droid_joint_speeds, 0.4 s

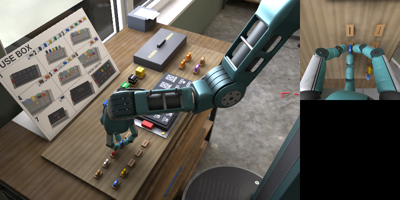R joints -34 18 79 -38 -86 -107, 467 184 41, -1 0 -100, -77 64 0, 16, tips 0 -16 153, 14 8 152, -14 8 152. Torso joints 750. Base. Camera 192 638 756, 25 -66 -71, -94 -35 -1

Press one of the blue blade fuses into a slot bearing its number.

[-0.01, 0.01, -0.05, 0.00, 0.03, 0.03, 0.97, 0.000, 0.014, 0.000, -0.010, -0.006, 0.002, 0.011, -0.008, 0.001, 0.000, 0.000, 0.000, 0.000]
